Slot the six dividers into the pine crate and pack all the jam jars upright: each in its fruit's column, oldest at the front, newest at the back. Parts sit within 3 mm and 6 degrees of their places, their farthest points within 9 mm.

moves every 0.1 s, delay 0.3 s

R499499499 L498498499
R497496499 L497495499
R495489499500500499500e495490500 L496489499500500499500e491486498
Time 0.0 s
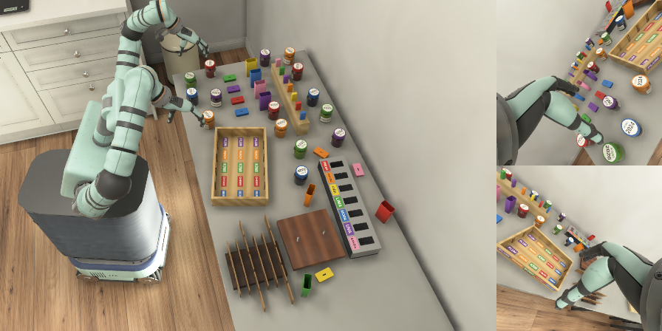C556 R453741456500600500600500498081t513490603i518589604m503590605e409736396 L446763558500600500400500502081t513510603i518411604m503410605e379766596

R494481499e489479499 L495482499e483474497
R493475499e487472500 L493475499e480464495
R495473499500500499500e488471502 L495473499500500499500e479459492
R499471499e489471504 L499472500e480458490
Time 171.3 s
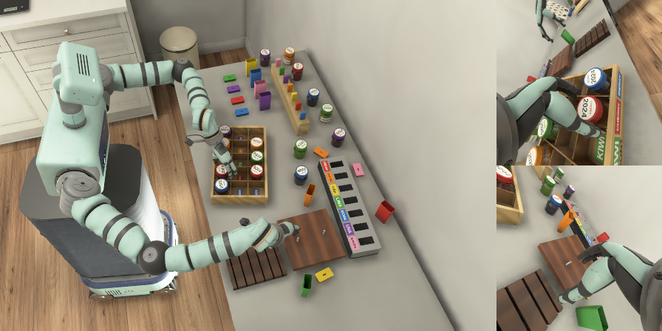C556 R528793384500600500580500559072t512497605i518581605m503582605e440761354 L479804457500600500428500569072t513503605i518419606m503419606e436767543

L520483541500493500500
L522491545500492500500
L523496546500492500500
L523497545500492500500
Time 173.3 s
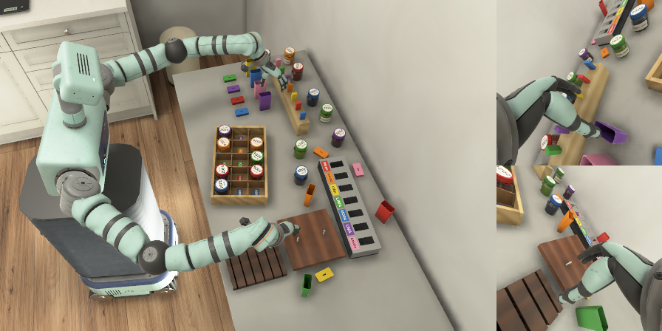C556 R528793384500600500580500559072t512497605i518581605m503582605e440761354 L524790545500600499403500524072t513503605i518419606m503419606e429758557

hold
hold
hold
L497498499
hold
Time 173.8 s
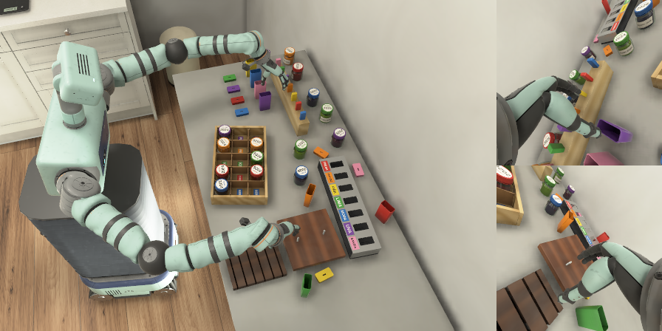C556 R528793384500600500580500559072t512497605i518581605m503582605e440761354 L524790545500600500403500524072t513503605i518419606m503419606e429758556

hold
hold
B502503502
B507513508
B513526517
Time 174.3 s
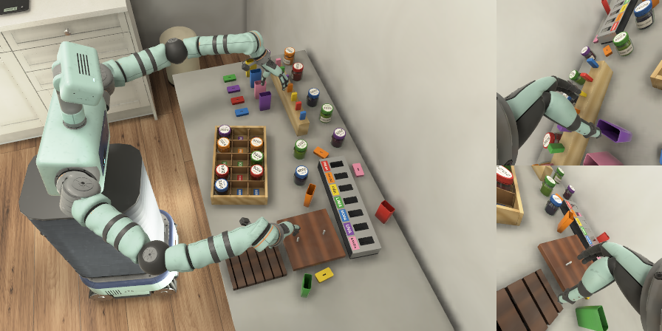C556 R528793384500600500580500559072t512497605i518581605m503582605e440761354 L524789545500600500403500524072t513503605i518419606m503419606e429758557

B518538525
B522547531
B524551533
B523551533
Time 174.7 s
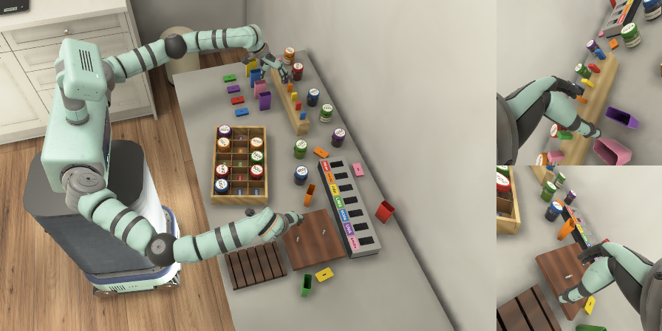C556 R535794402500600501578499563072t512497605i518581605m503582605e449761369 L523789563500600501402500519072t513503605i518419606m503419606e428758571

B521546530
B518537525
L497496495 B512525517
B505512508
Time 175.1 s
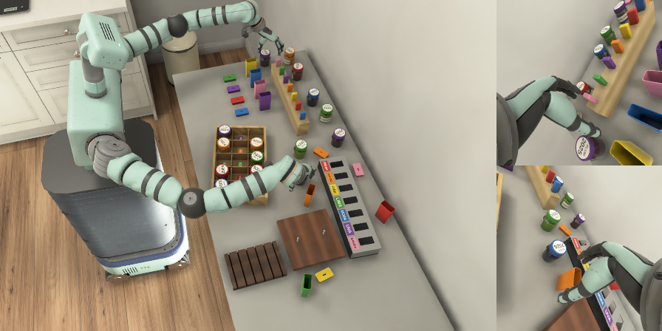C556 R547793446500600500571500570072t512497605i518581605m503582605e463761402 L519790605500600499400500510072t513503605i518419606m503419606e423758602

hold
hold
hold
hold
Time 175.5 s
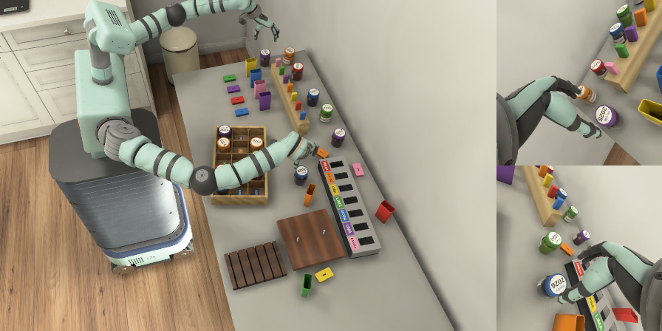C556 R549793459500600500569500573072t512497605i518581605m503582605e467761412 L516790617500600500400500506072t513503605i518419606m503419606e421758611

R500499504499500500500
R499498502
hold
hold
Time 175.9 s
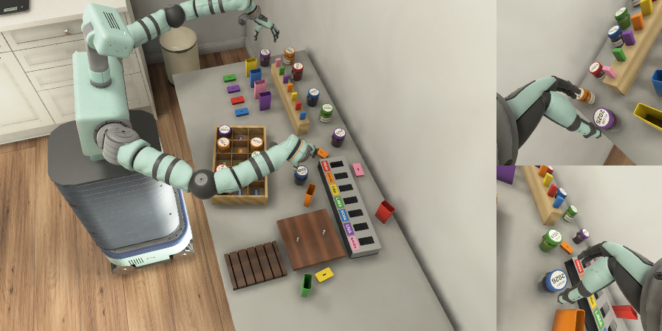C556 R549794458500600500569500573072t512497605i518581605m503582605e468761413 L516790616500600500400500506072t513503605i518419606m503419606e421758610

R498498499
R498499500t500501500i499499500m500499500 Li499501500
R499506500t500504500i499495500m500495500 L499508501t500496500i499504500m500504500
R500514500 L499518502
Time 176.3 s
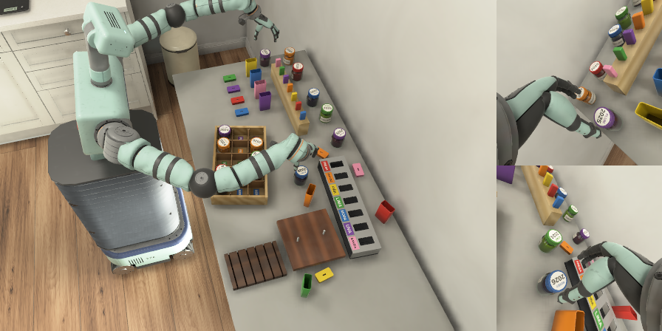C556 R549793458500600500569500573072t512497605i518581605m503582605e468760412 L516789616500600500400500506072t513503605i518419606m503419606e421758610

R500523500t500504500i500495500m500495500 L500528503i500504500
R499528499t500504500i500495500m500495500 L500535503t500497500i500504500m500504500
R499527499t500504500i500495500m500495500 L499534501t500497500i500504500m500504500
R499521500t500504500i500495500m500495500 L498527500t500497500i500504500m500505500
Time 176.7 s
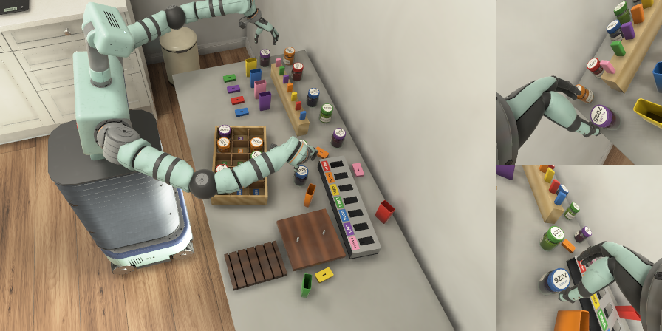C556 R550800458500600500569500573063t513501605i517576605m504577605e468764413 L517797617500600500400500506065t513500605i517422606m503422606e421762610

R498511500t500504500i500495500m500495500 L498515500t500497500i500504500m500505500
R497503500t500504500i500495500m500495500 Lt500497500i500504500m500505500
Rt500504500i500495500m500495500 Lt500497500i500504500m500505500
Rt500504500i500495500m500495500 Lt500497500i500504500m500506500
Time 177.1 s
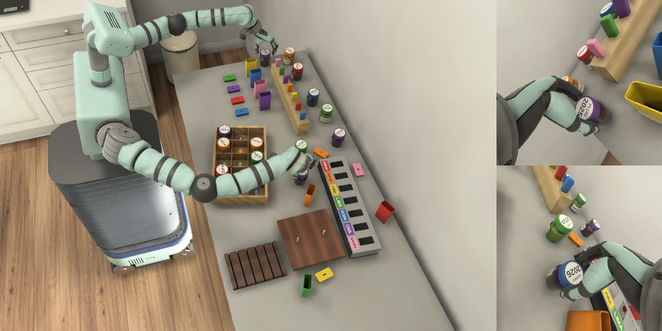C556 R550810457500600500569500573053t513505605i517570605m504571605e467769413 L517810617500600500400500506057t513496605i517427606m503427606e421768610

Rt500504500i501500500m500495500 Lt499497500i500504500m500506500
Rt500504500i500501500m500495500 Lt499497500i500505500m500506500
Rt500504500m500495500 Lt500496500i500505500m500506500
Rt500505499i500495499m500498499 Li500505500m500506500
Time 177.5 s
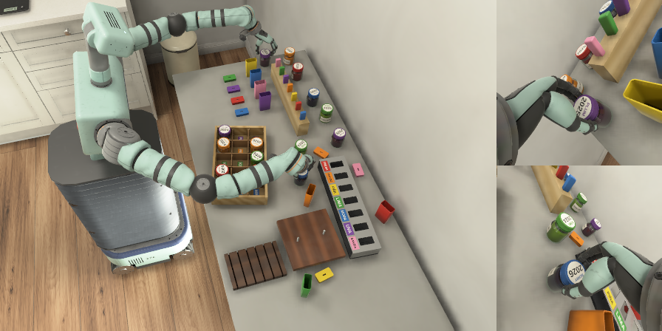C556 R550810457500600500569500573044t513510605i518566605m504565606e467769412 L517810617500600500400500506048t513493605i517432606m503434606e421768610

Rt501513498i500490498m500496498 Lt500500499i500502500m500502499
Rt501520497i500486498m500493498 Lt500491499i500506499m500503498
Rt501520496m500493498 Lt501482498i500510498m500505498
Rt501521496i499486498m500491498 Lt501478497i500512497m500506498
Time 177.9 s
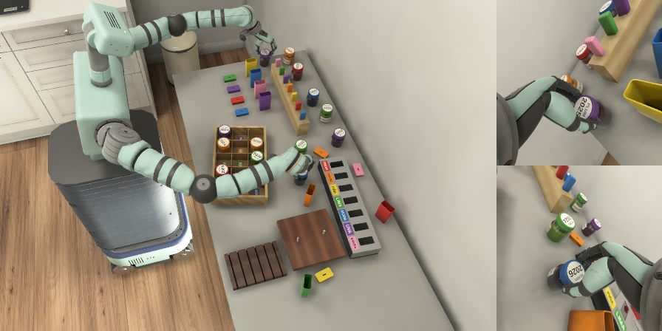C556 R550810457500600500569500573041t513511604i518565605m504564605e467769412 L517810617500600500400500506042t513492605i517436606m503439606e421768610

Rt501516497i499489498m500493498 Lm500507498
Rt501515498i500490499m500494499 Lt502478496i500514497m500509498
hold
hold
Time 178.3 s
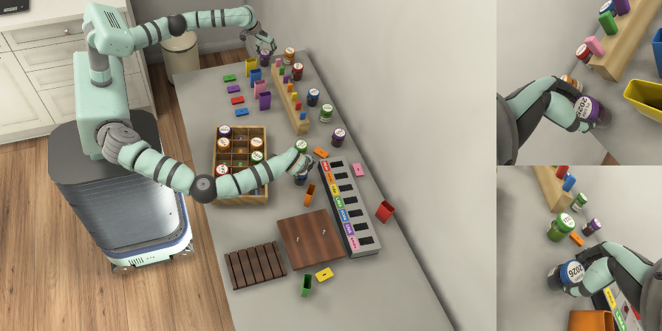C556 R550810457500600500569500573040t513512604i517565605m503563605e467769412 L517810617500600500400500506040t512490604i518437605m503439605e421769610

hold
hold
L497497500
hold
